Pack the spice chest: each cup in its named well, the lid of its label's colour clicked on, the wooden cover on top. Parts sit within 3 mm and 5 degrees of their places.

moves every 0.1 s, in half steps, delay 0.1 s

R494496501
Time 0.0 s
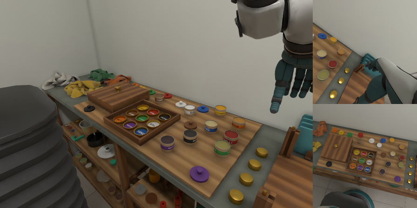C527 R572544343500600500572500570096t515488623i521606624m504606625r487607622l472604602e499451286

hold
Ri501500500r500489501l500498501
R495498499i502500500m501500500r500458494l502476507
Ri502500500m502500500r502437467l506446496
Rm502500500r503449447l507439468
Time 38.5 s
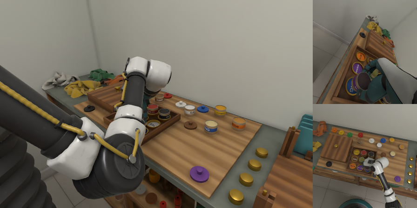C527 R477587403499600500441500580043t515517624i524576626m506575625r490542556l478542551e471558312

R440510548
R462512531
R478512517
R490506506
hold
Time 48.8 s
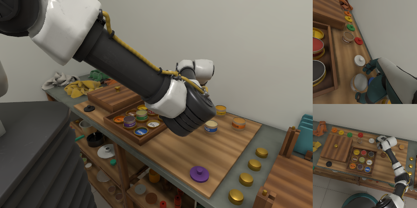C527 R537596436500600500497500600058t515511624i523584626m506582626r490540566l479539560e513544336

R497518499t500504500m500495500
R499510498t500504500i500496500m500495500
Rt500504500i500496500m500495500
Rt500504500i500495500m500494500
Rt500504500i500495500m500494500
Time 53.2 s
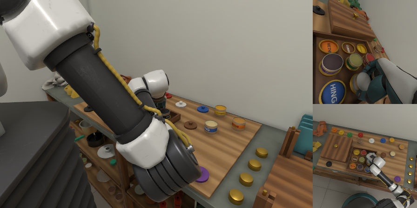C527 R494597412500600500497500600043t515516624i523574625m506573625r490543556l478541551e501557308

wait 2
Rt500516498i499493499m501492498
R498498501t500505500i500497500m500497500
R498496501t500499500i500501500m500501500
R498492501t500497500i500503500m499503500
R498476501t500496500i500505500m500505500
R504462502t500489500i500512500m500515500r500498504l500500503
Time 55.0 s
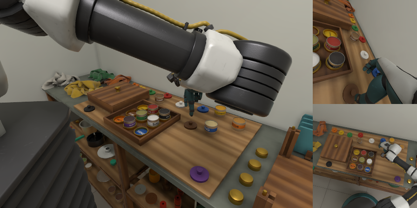C527 R538589417500600500500500600067t515506624i524588626m506588626r490540566l479540559e534515316

R606498480l500499501
R603496475501502497500
R600496470
R598498466500502500500
R585500467
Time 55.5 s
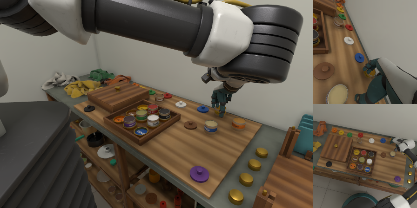C527 R570589410500600500502500600067t515506624i524588626m506588626r490540566l479539560e535510320

R567504468500502500500
R546504476
R525504483
R508500491
R500498496
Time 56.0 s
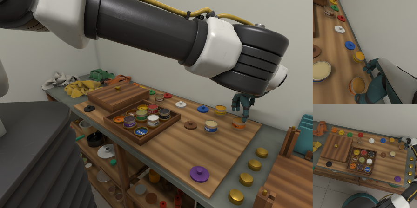C527 R582591405500600501503499600067t515506624i524588626m506588626r490540566l479539560e534515323

hold
hold
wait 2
R494494497
R493494495
hold
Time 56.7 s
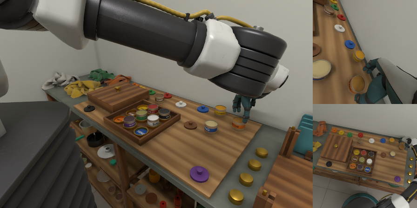C527 R582591405500600500503500600067t515506624i524588626m506588626r490540566l479539560e534515323

hold
hold
R498510497t500505500i500496500m501495500
R500524496
R498530497i500496500m500495500
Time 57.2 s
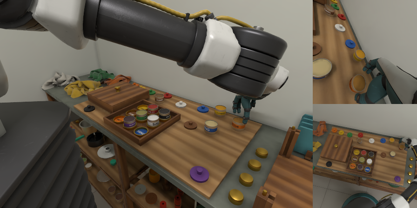C527 R582594404500600500503500600061t515509625i524585626m506584626r490540566l479539560e533518324

R496524500t500504500i500495500m500495500
R496516500t500504500m500495500
R495508499t500504500i500495500m500494500
Rt500504500i500495500m500494500
Rt500504500i500495500m500494500
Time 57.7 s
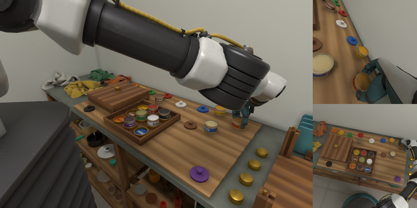C527 R582599405500600500503500600047t515514625i524577626m506576626r490540566l479539560e530523326

R496496498t500504500i500495500m500494500
Rt500499500i500494500m500500499
Rt500504500i500498500m500497499
Rt500513498i499496499m500494498r500500498l500501498
Rt501521496i499493498m500490497r500500497l501500497
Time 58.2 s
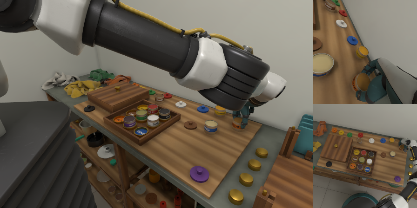C527 R582599404500600500503500600044t515515624i524575626m506574625r490540565l479539559e530523326

Rt502522496i499491498l501500497
R496492498t502522496i499489498m499488497r500500497l501501497
R496476498r500500497l501500497
R495454499l500500498
R487432501500494500500m500489497r499500497l500500498
R475422501500488500500
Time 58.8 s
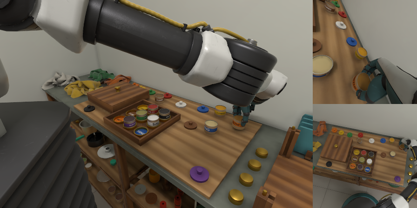C527 R581591405500600500502500600043t515516624i524574625m506573625r490540560l479539554e534515323

R455430503500476500500t501522496i499490498r500501497l500501498
R437448506500468500500
R426470508500464500500
R422486508500464500500r499501498l500501499
R422494506498464501500
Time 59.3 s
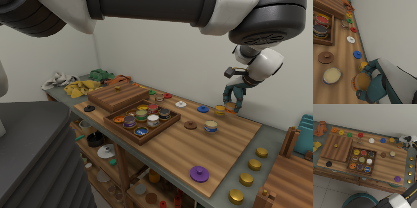C527 R566581407501600500474500597043t515516624i524574625m506573625r490541557l479541552e538492325

R422494506498462501500
R418494506501462502500r500502499l500501499
R416494507501464502500
R413494509500464500500
R409494511500464500500
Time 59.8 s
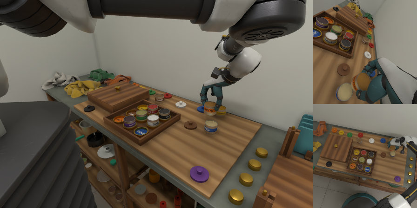C527 R545581410500600500443500582043t515516624i524574625m506573625r490543556l478542551e538497324

R405496511500464500500
R400496511501464502500
R396496512501464502500
R394496513500466500500
R391498515500468500500
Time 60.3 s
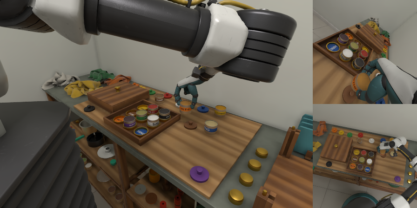C527 R522581413500600500421500561043t515516624i524574625m506573625r490543556l478542551e533517323

R389498516500470500500
R391496515500472500500
R389496516500474500500
R391498515498478501500
R390498513498480501500
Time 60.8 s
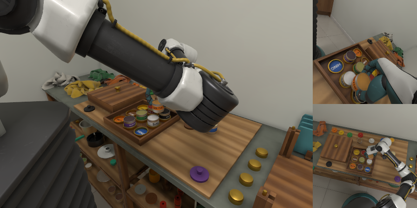C527 R493581417500600500408500539043t515516624i524574625m506573625r490543556l478542551e514544333

R390498513500482500500
R388498514500484500500
R389500516500488500500
R397508513500490500500
R417526509
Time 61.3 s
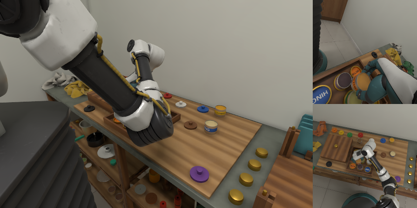C527 R464581422500600500403500525043t515516624i524574625m506573625r490543556l478542551e483561345

R445540504500496500500
R470540501
R488530500
R497514499
R499502498
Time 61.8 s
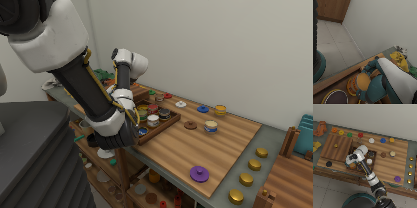C527 R454591423500600500403500523043t515516624i524574625m506573625r490543556l478542551e472564346

hold
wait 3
R500498500
hold
hold
hold
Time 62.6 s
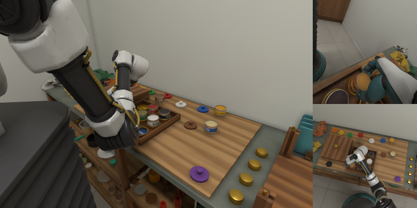C527 R454591423500600500403500523043t515516624i524574625m506573625r490543556l478542551e472564346

R500500500
R501504502
R501508502
R499512498
R498512497
R496510498
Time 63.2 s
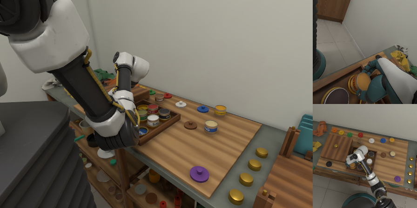C527 R455594423500600500403500523043t515516624i524574625m506573625r490543556l478542551e472564345

R497510499
R499512498
R499506498
hold
hold
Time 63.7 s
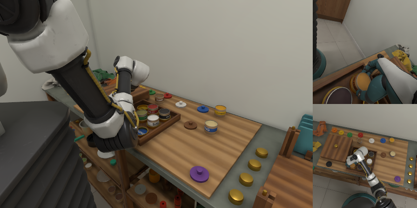C527 R455597423500600500403500523043t515516624i524574625m506573625r490543556l478542551e471565345

Rt500511498i499495499m500494498
R497496499t501500500i500499500m500499500
R497494499t500498500i500502500m500502500
R499490498t500497500i500505500m500504500
R499474498t500491500i500511500m500513500r500499502l500499501
R505462497t500490500i500512500m500514500r500496504l501497503
R532464491500504500500t500494500i500508500m500510500r500499505l500498504
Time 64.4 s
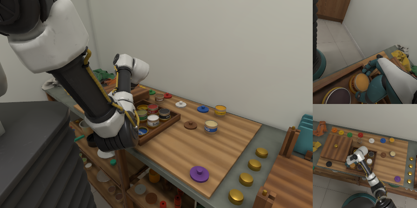C527 R455592423500600500403500523063t515507625i524584625m506585626r490542558l478541552e473564345

R563476485500506500500t500499500m500503500r500499503l501499506
R589486478500508500500r500501504l501499505
R601490474500510500500
R602494473500510500500r500501503l500500502
R601494474500510500500r500500502
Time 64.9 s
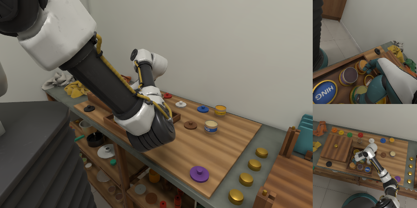C527 R481589417500600500405500531067t515505625i524587625m506588626r490542564l479539559e500555336

R602496476500510500500l500500501
R603496475500510500500r500499501
R603498475500510500500r500499501
R602498476500510500500
R603498475500510500500
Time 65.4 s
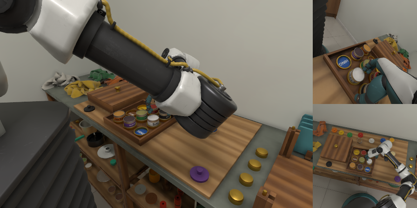C527 R506589411500600500408500539067t515505625i524587625m506588626r490540565l479539560e524534326

R603496475500512500500r500500501
R602496476502512499500
R603498475499510498500
R603498475499508498500
R597498476500510500500
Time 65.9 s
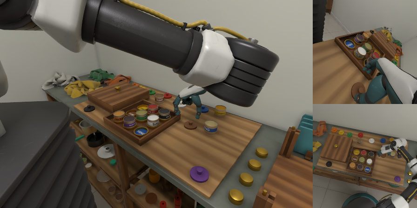C527 R534589405500600500412500548067t515505625i524587625m506588626r490540566l479539560e532519324

R586500478500510500500
R572504481
R550506487499504498500
R529506490499504498500
R511500496
